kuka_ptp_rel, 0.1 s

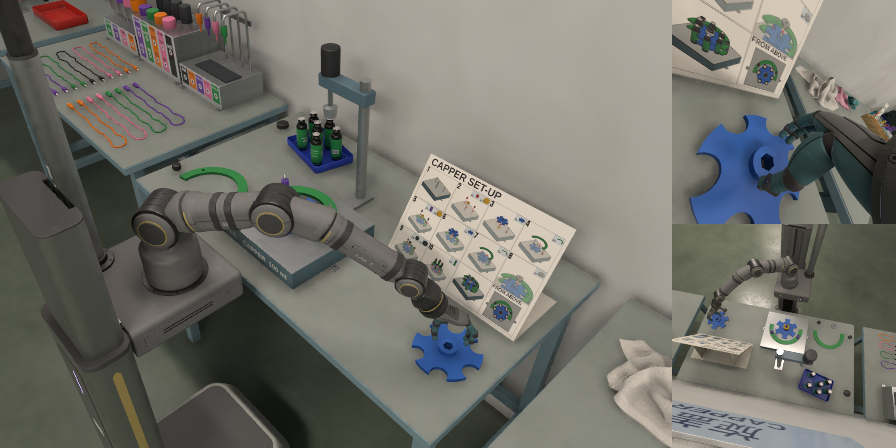R joints 55 68 1 54 6 22 -9, 446 -512 51, 0 0 -100, 64 -77 0, 57, tips 13 4 104, 20 74 105, 6 74 105. Torso joints 586. Base. Camera -339 -947 1082, 54 56 -63, 73 -69 1

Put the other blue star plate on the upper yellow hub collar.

PTP_REL {A1 0.13, A2 0.37, A3 0.14, A4 0.36, A5 0.02, A6 -0.72, A7 -0.19}
GRIP(57.2)
SET_thumb({thumb_x 0.1, thumb_y 1.2, thumb_z 0.0})
